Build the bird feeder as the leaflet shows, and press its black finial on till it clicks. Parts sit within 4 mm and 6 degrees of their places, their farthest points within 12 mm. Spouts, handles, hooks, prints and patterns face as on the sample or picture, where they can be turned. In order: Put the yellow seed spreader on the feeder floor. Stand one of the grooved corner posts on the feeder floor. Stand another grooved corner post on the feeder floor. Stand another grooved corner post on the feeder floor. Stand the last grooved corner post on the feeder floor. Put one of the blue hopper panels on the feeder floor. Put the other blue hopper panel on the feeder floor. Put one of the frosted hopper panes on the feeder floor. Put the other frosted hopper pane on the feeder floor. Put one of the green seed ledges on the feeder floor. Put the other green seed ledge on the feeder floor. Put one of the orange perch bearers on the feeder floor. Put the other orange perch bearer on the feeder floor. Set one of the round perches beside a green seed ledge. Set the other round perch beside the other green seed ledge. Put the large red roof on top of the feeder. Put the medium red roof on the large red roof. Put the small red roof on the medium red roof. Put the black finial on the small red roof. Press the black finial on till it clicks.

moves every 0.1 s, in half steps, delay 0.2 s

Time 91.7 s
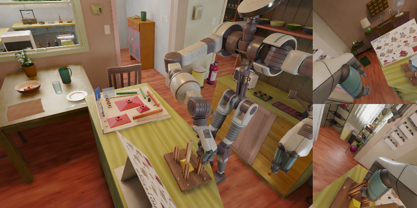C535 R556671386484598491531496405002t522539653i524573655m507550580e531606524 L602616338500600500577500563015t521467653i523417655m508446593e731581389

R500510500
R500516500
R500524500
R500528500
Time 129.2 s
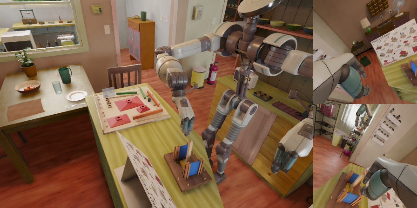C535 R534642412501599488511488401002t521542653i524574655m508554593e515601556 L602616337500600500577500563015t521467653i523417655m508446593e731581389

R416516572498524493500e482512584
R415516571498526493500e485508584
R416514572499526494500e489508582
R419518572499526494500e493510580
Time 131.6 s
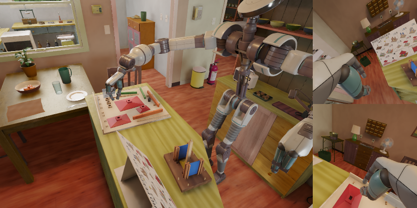C535 R430659504504596472413489451002t521542653i524574655m508554593e517609627 L602616338500600500577500563015t521467653i523417655m508446593e731581389

R418516571498526496500e497494498
R418514571499528494500e496498492
R420518570499528494500e495502486
R420516568498526496500e494500481
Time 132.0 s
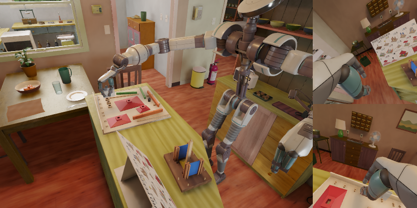C535 R412662520502595469405492469002t521542653i524574655m508554593e517608626 L602616338500600500577500563015t521467653i523417655m508446593e731581389

R424520566498524496500
R435530557500522497500
R461536533
R483534512500506500500
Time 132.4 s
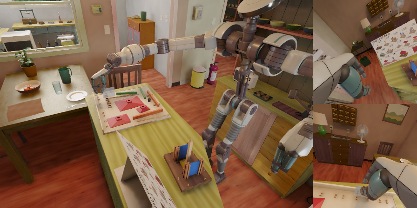C535 R394668537500595467401497490002t521542653i524574655m508554593e515609621 L602616338500600500577500563015t521467653i523417655m508446593e731581389

R496522502
hold
hold
hold
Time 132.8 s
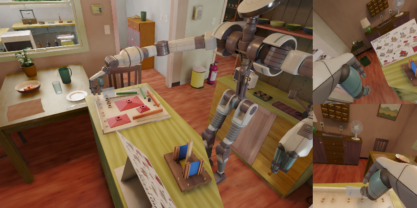C535 R392672538500594467400497492002t521542653i524574655m508554593e515611619 L602616338500600500577500563015t521467653i523417655m508446593e731581389

hold
hold
R500502500
R500502500
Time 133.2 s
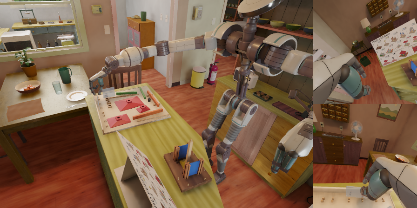C535 R392672538499595467400497492002t521542653i524574655m508554593e515611619 L602616338500600500577500563015t521467653i523417655m508446593e731581389

hold
hold
R500516500
R500530500
R500538500
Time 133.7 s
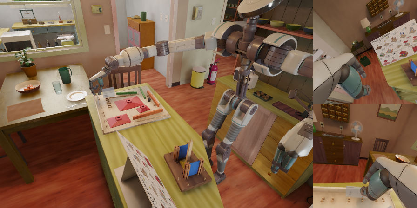C535 R392674538499595467400497492002t521542653i524574655m508554593e515612619 L602616338500600500577500563015t521467653i523417655m508446593e731581389

R497530500
R499516502
hold
R500500500
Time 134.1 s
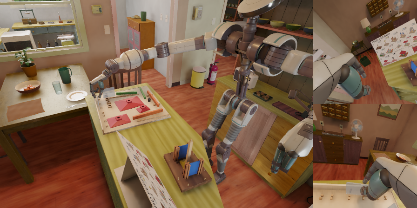C535 R392680538500595467400497492002t521542653i524574655m508554593e516615617 L602616338500600500577500563015t521467653i523417655m508446593e731581389

hold
Rt500501500i500499500
Rt500504500i500496500
hold
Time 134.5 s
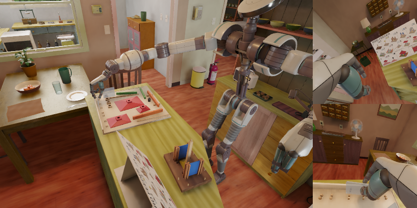C535 R392680538499595467400497492002t521542653i524574655m508554593e516615617 L602616338500600500577500563015t521467653i523417655m508446593e731581389

Rt500504500i500496500
Rt500504500i500496500
Ri501496500
Rt500504500i501495500
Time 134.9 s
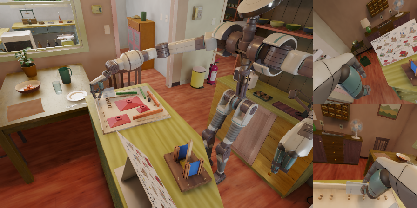C535 R392680538499595467400497492000t521547653i524570655m508554593e516615617 L602616338500600500577500563015t521467653i523417655m508446593e731581389

Rt500502499i500497499
Rt501507497i501493497m500500497
Rt501511496i502489495m500499496
R500498500t501512496i502489496
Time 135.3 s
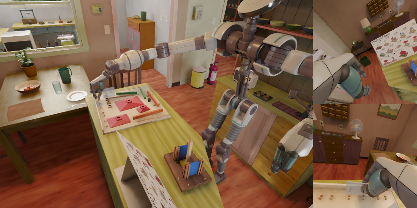C535 R392680538499595467400497492000t521547653i525568655m508554593e516615617 L602616338500600500577500563015t521467653i523417655m508446593e731581389

R500482500m500500496
R500464500m501500496e497478510
R500444500i502489496m501500496
R504432498m500500496
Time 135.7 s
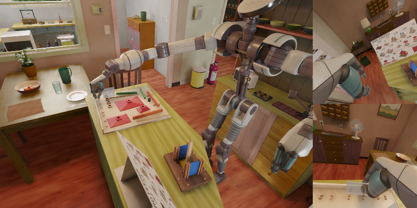C535 R392677538499595467400497492000t521549653i525567655m508554587e516613618 L602616338500600500577500563015t521467653i523417655m508446593e731581389

R523428482500498500500
R545432463m500500496
R564450448e504480528
R575468436t502511496m500501497e503486522
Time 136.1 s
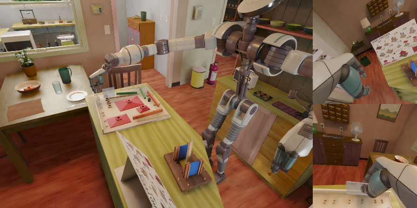C535 R397662534499595467400496492000t521549653i525567655m509554583e516607623 L602616338500600500577500563015t521467653i523417655m508446593e731581389

R580476432e504492515
R581480431e501496508
R580476432m500502498e500496503
R582480434e498498496
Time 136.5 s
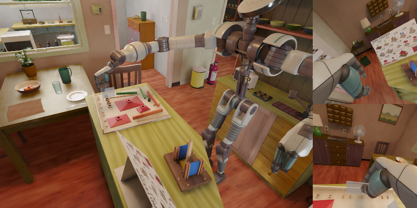C535 R411656522499595468400496492000t522549652i525567655m509554580e516605627 L602616338500600500577500563015t521467653i523417655m508446593e731581389

R580474432e497498490
R580476432e495498484
R580478432e493498480
R581478431e491498476
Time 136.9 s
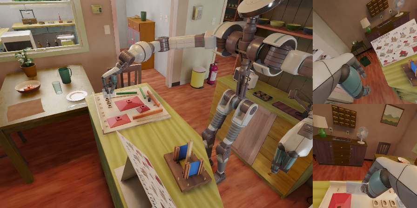C535 R431651505498594467400496492000t522549652i525567655m509556578e516605625 L602616338500600500577500563015t521467653i523417655m508446593e731581389

R580478432501498498500e491498471
R579476434e491498466
R580474432e491498461
R582480434e489500457
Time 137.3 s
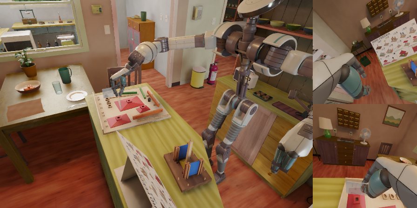C535 R446646492499595467400496492000t522549652i525567655m509556578e514604619 L602616338500600500577500563015t521467653i523417655m508446593e731581389

R581478431500498500500e490498453
R580478432e491498448
R580474432e490496443
R580478432e491496438
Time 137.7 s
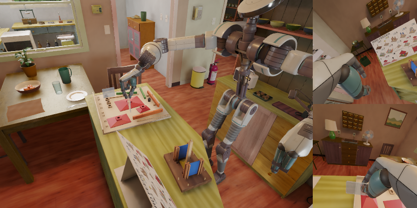C535 R464642477499594467401495491000t522549652i525567655m509556578e512604609 L602616338500600500577500563015t521467653i523417655m508446593e731581389

R580478432e492496434
R581474431e494494431
R580478432501498498500e496494428
R580476432e499492424
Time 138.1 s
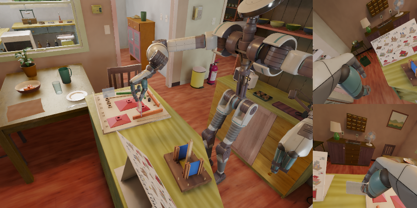C535 R481636463498594467401495491000t522549652i525567655m509556578e510603595 L602616338500600500577500563015t521467653i523417655m508446593e731581389

R580476432e501492421
R582478434e505492419
R582478434e508490416
R580476432e510488416
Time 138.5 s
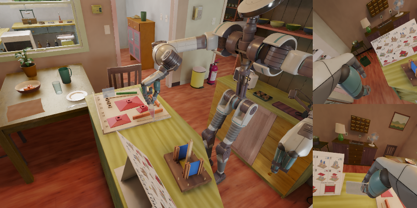C535 R501631446499595467401496490000t522549652i525567655m509556578e510602578 L602616338500600500577500563015t521467653i523417655m508446593e731581389

R580480432e514490414
R580476432500498500500e517488413
R583476432e523486412
R582478434e527486410
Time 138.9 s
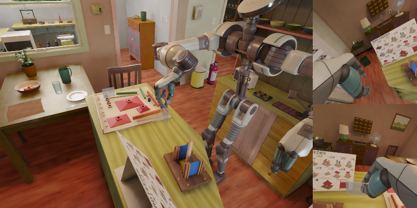C535 R518625431499594467401496490000t522549652i525567655m509556578e513599559 L602616338500600500577500563015t521467653i523417655m508446593e731581389

R580476432e531484411
R580486432e534488413
R580502432e539496417
R577526437e540510425
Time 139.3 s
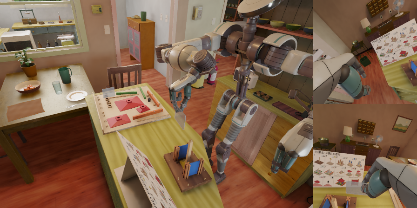C535 R536621416499595467401496489000t522549652i525567655m509556578e520596540 L602616338500600500577500563015t521467653i523417655m508446593e731581389

R561556451e535528446
R542582467e527542467
R522592481e517548488
R508588493t503511497e509548502
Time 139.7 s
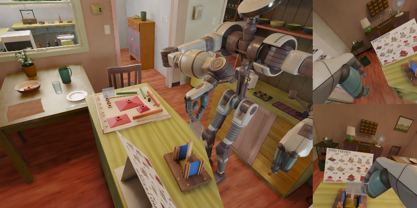C535 R549632405499595468401495489000t522549652i525567655m509556578e528601527 L602616337500600500577500563015t521467653i523417655m508446593e731581389

R503568500e504538508
R502544501e502524507
R500520500
R500506500
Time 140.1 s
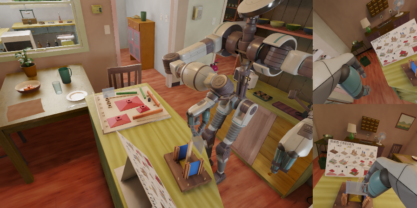C535 R550648404499595467401495489000t522549653i525567655m509556578e529609527 L602616338500600500577500563015t521467653i523417655m508446593e731581389

hold
hold
Rm499497499
R500500500
hold
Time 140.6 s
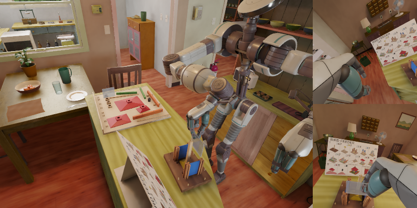C535 R550648404499594467401495489000t522549653i525567655m509556578e529610528 L602616338500600500577500563015t521467653i523417655m508446593e731581389

Rm500498501
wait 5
R500502500
R500508500498498499500
R499512502
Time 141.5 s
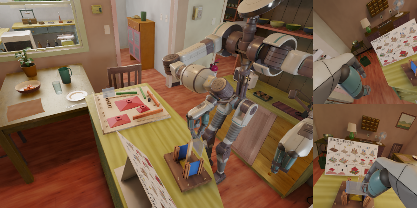C535 R550649404499594467401495489000t522549653i525567655m508552578e529610528 L602616338500600500577500563015t521467653i523417655m508446593e731581389

R499512502
R500510500
R500510500
R500512500
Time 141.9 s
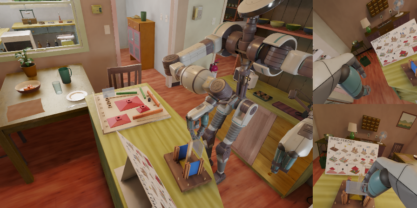C535 R550651404500594467401496488000t522549653i525567655m508552578e529611529 L602616338500600500577500563015t521467653i523417655m508446593e731581389

R500512500
R500510500
hold
hold
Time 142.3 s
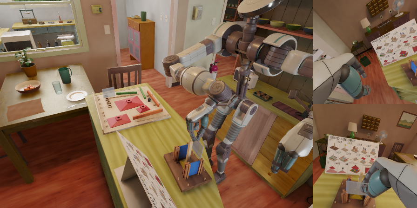C535 R550653404500594467401496488000t522549653i525567655m508552578e529613529 L602616338500600500577500563015t521467653i523417655m508446593e731581389

hold
hold
R502514501
R502530501499500502500e502510504
R500546500e504518505
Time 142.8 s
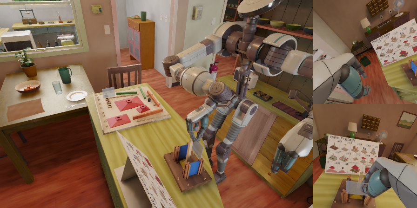C535 R550654404500594467401496488000t522549653i525567655m508552578e530613529 L602616338500600500577500563015t521467653i523417655m508446593e731581389

R498552499e506524505
R499560502e506530505
R500554500e506526505
R502542501
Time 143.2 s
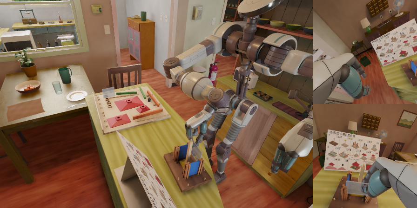C535 R550666404499594466401495488000t522549653i525567655m508552578e531618530 L602616338500600500577500563015t521467653i523417655m508446593e731581389

R500526500
R500520500
R500516500
R500508500
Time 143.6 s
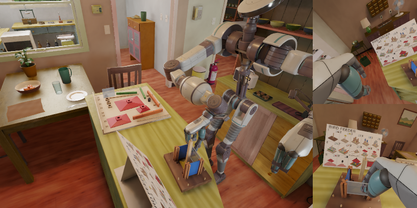C535 R550673404499594466401495488000t522549653i525567655m508552578e532622530 L602616338500600500577500563015t521467653i523417655m508446593e731581389

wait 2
Rt501506498i501494498m500499501
Rt499500500i500499500m500500499
Rt500499500i500501500m500501500
Rt500499500m500501500
Ri500501500
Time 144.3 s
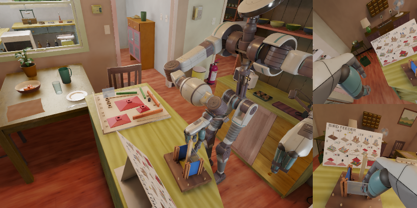C535 R550674404499594466401495488000t522547653i525569655m508552578e532623531 L602616338500600500577500563015t521467653i523417655m508446593e731581389

Rt501499500i500501500
Rt500495500i499504500
Ri499505500
Rm500500502
hold
Rm501500508
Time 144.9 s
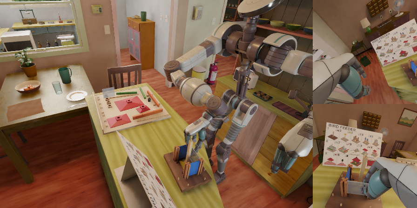C535 R550674404499594466401495488000t522542653i525573655m508553579e532623531 L602616338500600500577500563015t521467653i523417655m508446593e731581389

Rm501500506
R500490500m500502510
R500474500m500502506
R498452499e491472496
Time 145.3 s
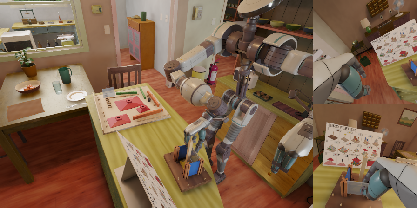C535 R550674404499594466401495488001t522542653i524574655m509552586e532623531 L602616338500600500577500563015t521467653i523417655m508446593e731581389

R498432499m500501502e489462494
R500414500m500500502e489456492
R503400500e490450490
R499392502e490446490
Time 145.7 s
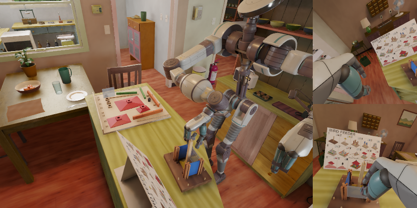C535 R550659404499594466401495488002t522542653i524574655m509554592e530615529 L602616338500600500577500563015t521467653i523417655m508446593e731581389

R498388503e490442490
R482414521500506500500e484456508
R455456554500514500500e474482535
R434492578500520500500e466502559
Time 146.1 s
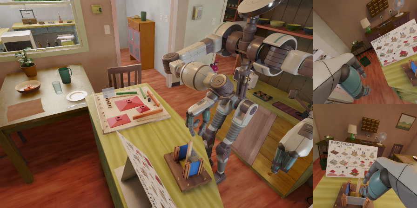C535 R549637406499594466401495490002t522542653i524574655m509554593e527604529 L602616337500600500577500563015t521467653i523417655m508446593e731581389

R428510586501522498500e467512568
R428514586501522498500e468506571
R430518585500522500500e465478574
R432522584502524501500e468478573
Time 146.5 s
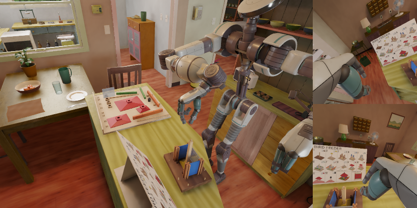C535 R534637423494594466400496506002t522542653i524574655m509554593e520605543 L601615338500600500577500563015t521467653i523417655m508446593e731581389

R431516583503524500500e475492571
R430522585503522500500e479510572
R430520585503522500500e482510574
R430516585501522498500e486508572
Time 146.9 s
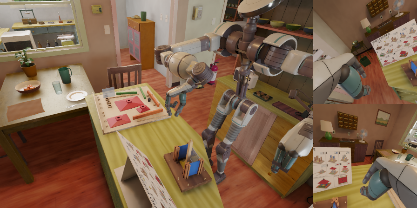C535 R521640440489594467402495521002t522542653i524574655m509554593e514603560 L602616337500600500577500563015t521467653i523417655m508446593e731581389

R431514583500522500500e488508573
R432520584502522501500e490510570
R431518583502522501500e493506570
R428516584500524500500e496504569
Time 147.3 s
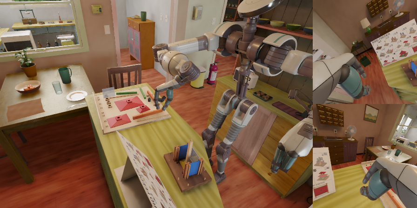C535 R506644459484594470407496536002t522542653i524574655m509554593e511605576 L602616338500600500577500563015t521467653i523417655m508446593e731581389

R430516585501524498500e497504568
R430518585503522500500e500504567
R431518583502522501500e502504564
R431516583500522500500e503502562
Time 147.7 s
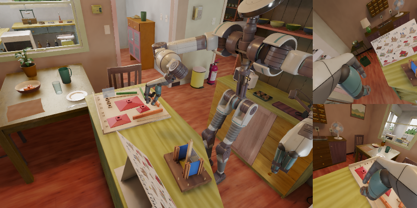C535 R488648480479594474416496553002t522542653i524574655m509554593e511606592 L602616338500600500577500563015t521467653i523417655m508446593e731581389

R431518583500522500500e505502561
R430516585502522501500e505500556
R430516585502522501500e508500553
R431518583500522500500e507500550
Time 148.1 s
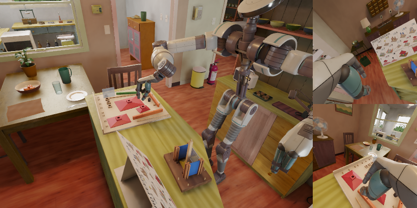C535 R473652498475594478426496567002t522542653i524574655m509554593e512607605 L602616338499600500577500563015t521467653i523417655m508446593e731581389

R431518583500522500500e508500546
R430518585502524501500e508500543
R431516583502524501500e509498539
R431516583500522500500e508498536
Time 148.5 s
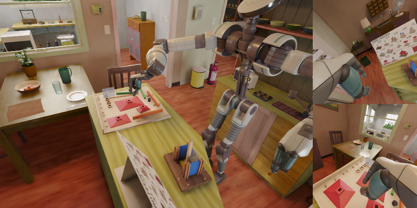C535 R458656517471594483438496578002t522542653i524574655m509554593e513607616 L602616338500600500577500563015t521467653i523417655m508446593e731581389

R429516582500522500500e509498534
R431518583502522501500e509500529
R431516583502522501500e507500525
R430518585500522500500e507500520
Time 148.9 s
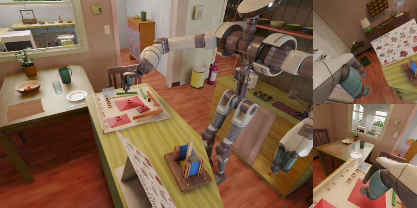C535 R445659534469594487450496587002t522542653i524574655m509554593e515606623 L602616338500600500577500563015t521467653i523417655m508446593e731581389

R428516584500522500500e505500516
R429514582500522503500e503498510
R432520582502522501500e501502506
R433518580502522501500e500502500
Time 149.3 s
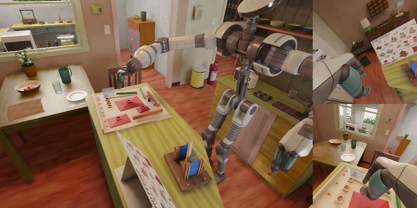C535 R427663555468594493467496594002t522542653i524574655m509554593e516606627 L602616338500600500577500563015t521467653i523417655m508446593e731581389

R437524575502520501500e499504494
R454532555500514503500
R477536528500508503500
R492530507
